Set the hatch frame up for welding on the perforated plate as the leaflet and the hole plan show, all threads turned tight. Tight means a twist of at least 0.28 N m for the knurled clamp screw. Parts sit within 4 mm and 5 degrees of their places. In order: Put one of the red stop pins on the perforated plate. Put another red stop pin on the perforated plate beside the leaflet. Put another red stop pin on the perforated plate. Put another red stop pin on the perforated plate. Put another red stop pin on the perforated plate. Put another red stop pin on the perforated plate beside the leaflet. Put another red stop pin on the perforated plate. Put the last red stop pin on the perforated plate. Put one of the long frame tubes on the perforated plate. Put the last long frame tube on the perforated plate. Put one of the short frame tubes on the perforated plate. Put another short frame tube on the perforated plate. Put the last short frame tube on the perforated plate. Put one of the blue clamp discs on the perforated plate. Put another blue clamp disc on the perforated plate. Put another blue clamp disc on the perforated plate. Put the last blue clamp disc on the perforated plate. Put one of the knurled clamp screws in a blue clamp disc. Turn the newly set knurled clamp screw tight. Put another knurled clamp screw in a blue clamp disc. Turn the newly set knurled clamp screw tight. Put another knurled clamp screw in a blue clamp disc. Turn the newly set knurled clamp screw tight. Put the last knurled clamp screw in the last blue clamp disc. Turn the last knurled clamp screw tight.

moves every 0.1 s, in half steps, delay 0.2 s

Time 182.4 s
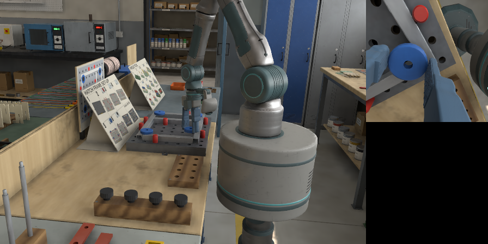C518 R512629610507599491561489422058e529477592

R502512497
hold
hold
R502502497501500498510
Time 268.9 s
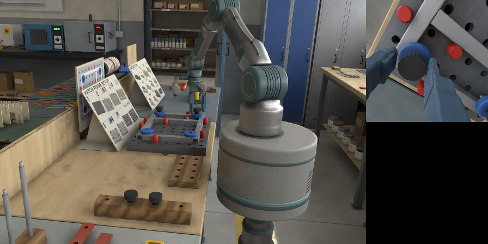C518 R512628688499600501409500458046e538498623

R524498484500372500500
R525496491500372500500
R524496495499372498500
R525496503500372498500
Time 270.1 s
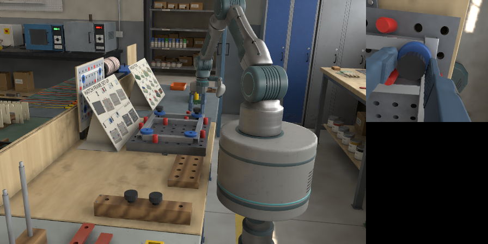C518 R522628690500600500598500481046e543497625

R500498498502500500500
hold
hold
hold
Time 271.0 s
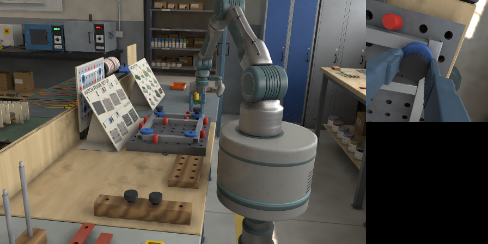C518 R521628689500600500596500471038e543497625

R487498482500626500500
R485498484500628500500
R483498489500628500500
R481498493500628500500
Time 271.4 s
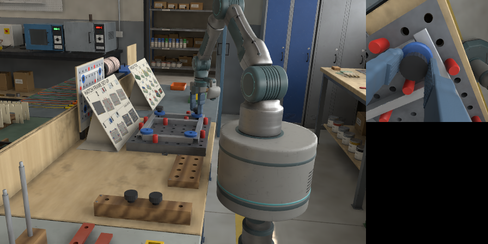C518 R519628686500600500544500410038e542496623

R482496498500628502500
R482496502500628502500
R483498508500628502500
R487498510501630502500
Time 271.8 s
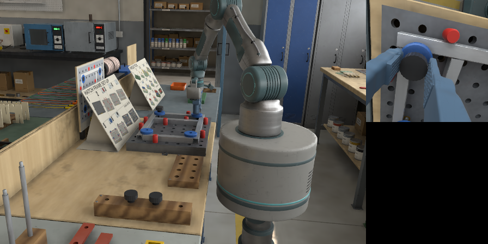C518 R515628686501600500469500405038e540497623

R490498513501630502500
R494498516502628501500
R498498517502628501500
R504498517502628500500
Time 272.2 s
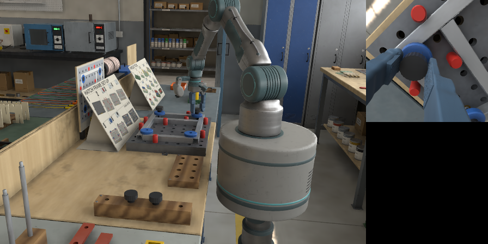C518 R512628690500600500403500475038e538499624

R508498516502630500500
R511498516500630500500
R516498512500628500500
R520498510500628500500
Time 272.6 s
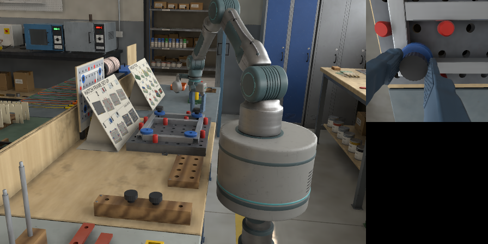C518 R513628694499600500420500560038e539501626

R522498505501628498500
R523498503501628498500
R523498498501628498500
R522498493500624498500
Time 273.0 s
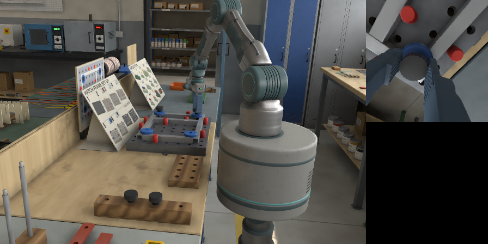C518 R516629696499600500496500600038e541501627

R519498492500604498500
R514496492499576498500
R508496495499542498500
hold
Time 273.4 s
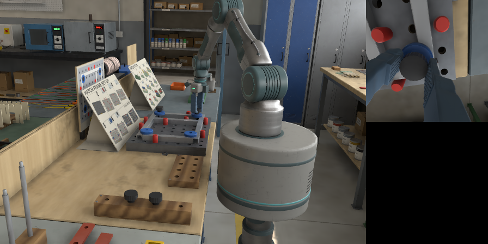C518 R520629694500600501564500577038e543500627

hold
hold
R504496499500500500510
R504496499500500500508
hold
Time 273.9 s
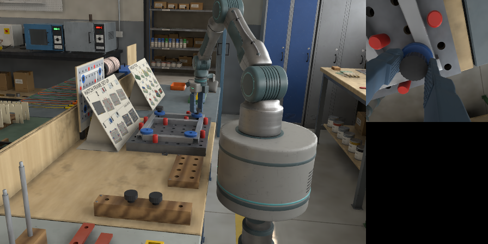C518 R520629694500600500569500572038e543500627

hold
R496498499500484500500
R494498503500462500500
R490496507500430500500
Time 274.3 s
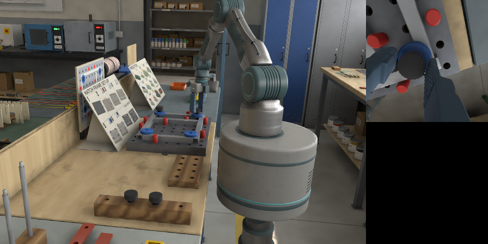C518 R521629694500600500569500572046e543500627

R483496508501400502500
R479496503501380502500
R478498497500372500500
R477496492500372500500
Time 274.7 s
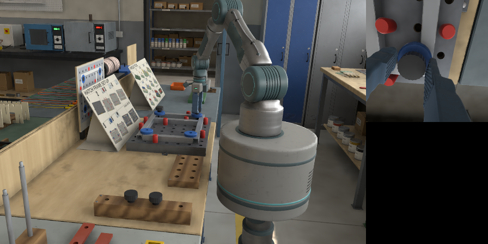C518 R517629696500600500511500599046e541502628

R477498487500372500500
R481498483499372502500
R487498480500372500500
R491496477501372501500
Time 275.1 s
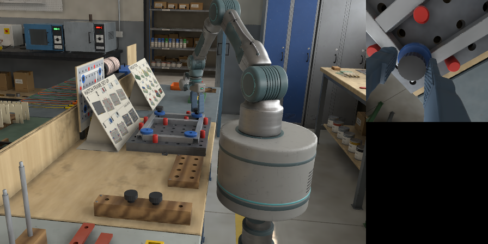C518 R512629694500600500430500571046e539502627

R494496475501372502500
R499496473498372501500
R505496473500372500500
R511498475500372500500
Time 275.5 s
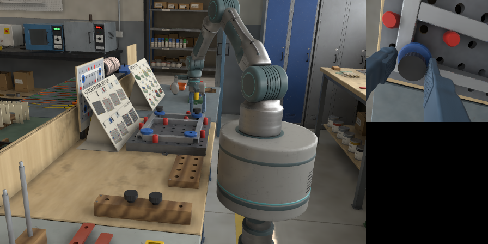C518 R511629690500600501400500490046e538500625

R516496478500372500500
R519496481498372499500
R522496485500372500500
R525498491500372500500
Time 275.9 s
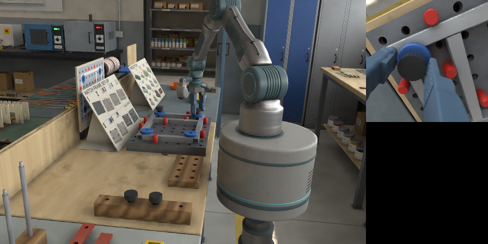C518 R514628686500600500445500416046e539497623

R526498495500372500500
R524498501500372500500
R524496506500372500500
R522496511501372498500
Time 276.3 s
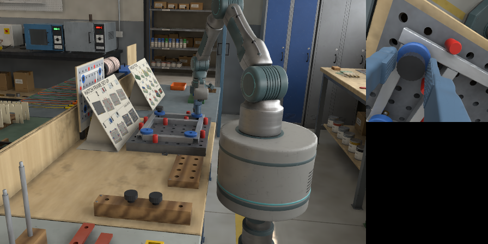C518 R518629685499600500530500405046e542496623

R519496516501372498500
R512498517501384499500
R503498515500408500500
R497498508500442500481
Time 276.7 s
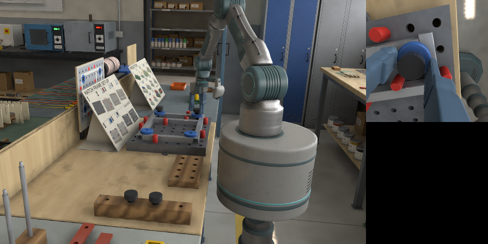C518 R522629689500600500592500461046e543497624

R499496502500474500500
hold
R502496498
R502496498502500502500
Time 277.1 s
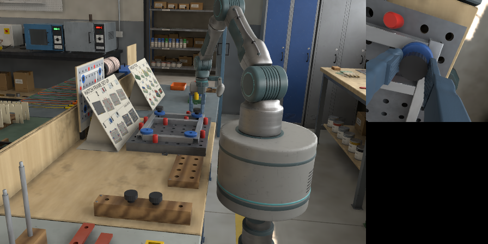C518 R521629690500600500599500487038e543498625

hold
hold
hold
R501496494500526500500
R500496488500554500500
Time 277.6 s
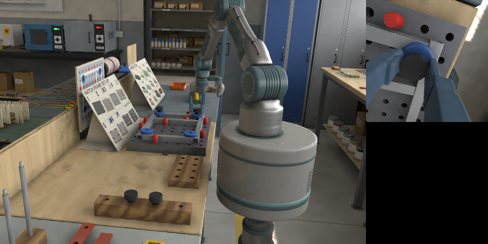C518 R521629690500600500599500487038e543498625

R497496484500588500500
R492496481500610500500
R489496483500624500500
R486496485500626500500
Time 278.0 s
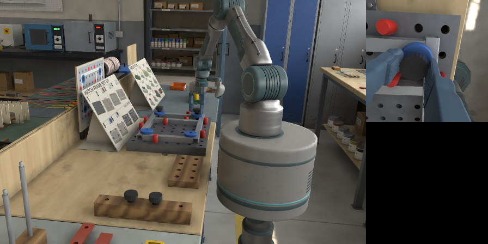C518 R520629688500600500585500447038e543497624

R483496489500626500500
R481496493500628500500
R482496497499628502500
R482496501500626502500
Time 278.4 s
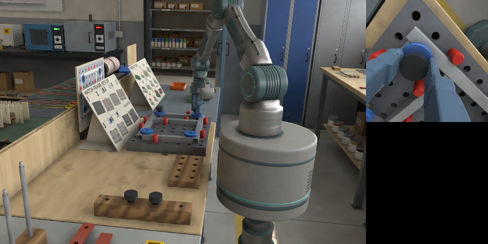C518 R517629686500600500514500401038e540496623

R485496507500626502500
R487496510501628502500
R489496513501628502500
R494496516501628501500
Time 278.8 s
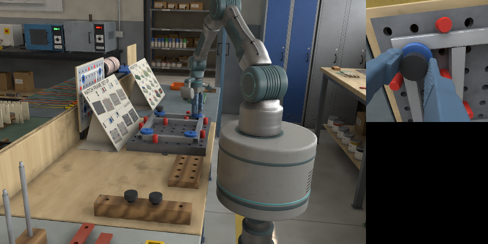C518 R514629687500600500441500419038e539498623

R499496515500628500500
R503496518500626500500
R507496516500626500500
R510496515502626500500
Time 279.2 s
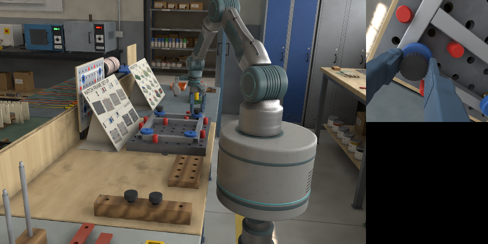C518 R512629691500600500400500494038e538500625

R515496511502628499500
R518496509500624500500
R517496505500604500500
R513496501500576500500
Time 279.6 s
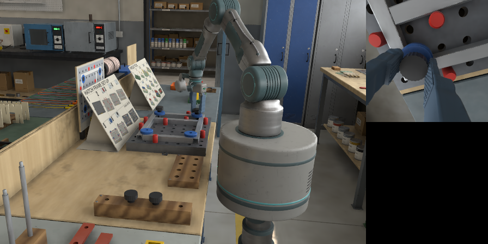C518 R514629695499600500440499580038e540502627

R509496499501544498500
hold
R503496497500508500500
R501496496
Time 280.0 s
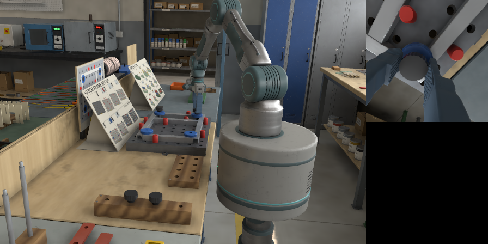C518 R516629696500600500480500598039e540502627

hold
R501496496500504500510
hold
hold
hold
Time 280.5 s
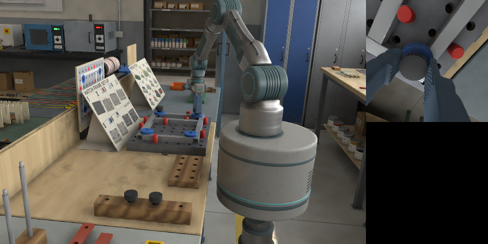C518 R516629696500600500480500598039e540502627

hold
R500494498
R500482498
R500460498
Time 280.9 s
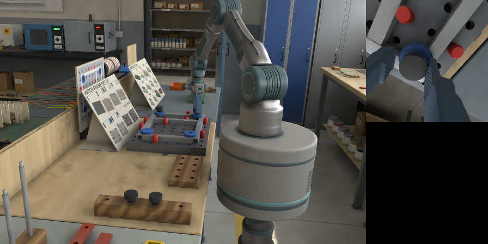C518 R516629696500600500482500598048e540502627

R499432492500496500500
R498408479500492500500
R491410451500482500503
R482436419500470500500
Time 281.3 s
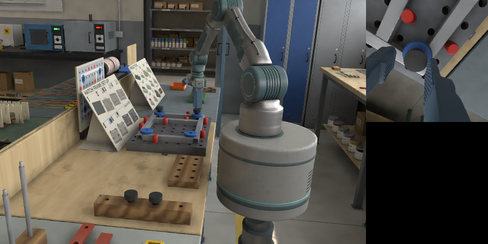C518 R515618694500600500480500598048e542495623

R474470387500456500500
R470488367498446499500
R469496356498440499500
R470498354498434499500
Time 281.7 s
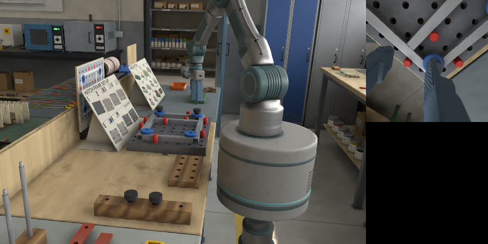C518 R511609675500600501454499589051e541482609

R471498353499430502500
R470496354499426502500
R469498354497424500500
R468498354497420500500
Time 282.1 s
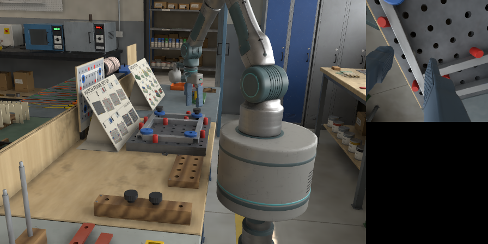C518 R504609646500600501418499558051e539473593

R469498354497418499500
R469498352498416501500
R469498353498414500500
R468498353498412500500
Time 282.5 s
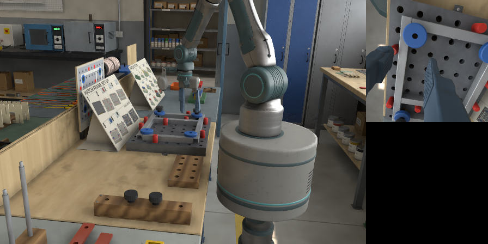C518 R498609617500600501400500505051e538468578

R468498354496410500500
R467498353496410501500
R467498353497410501500
R470498353497410501500
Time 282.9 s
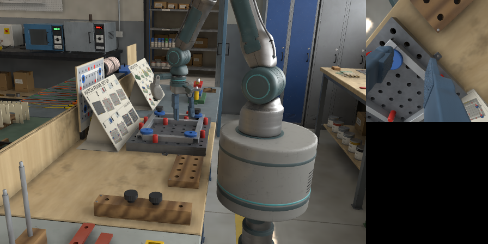C518 R491609589500600501415501447051e537465565

R469498353497410500500
R467498355496412501500
R468498354496412500500
R468498353496414500500
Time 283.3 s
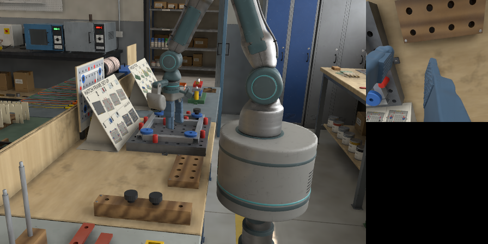C518 R485609560500600502462502408051e535464553

R466498354496416499500
R467498354496418500500
R468498354496420500500
R470498353496422499500
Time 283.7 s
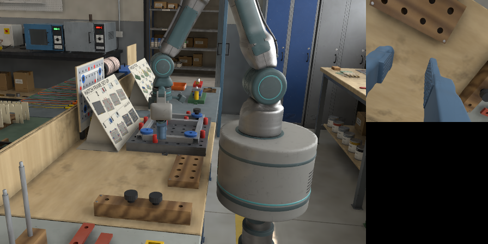C518 R478609531500600502519502402051e531466541

R470500354496426499500
R468500354496430500500
R470502359496436499500
R470506369497442500500
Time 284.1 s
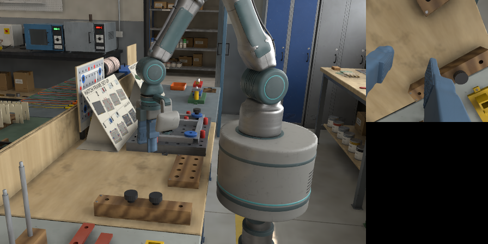C518 R472609502500600501565501424051e526470527

R475528392497448500500
R483562422497454500500
R491582456497466499500
R496574480496480502500
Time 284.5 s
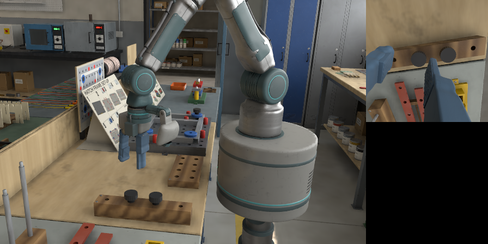C518 R468613481500600501586500450051e521476518

R499546494496490502500
R503520501
hold
hold
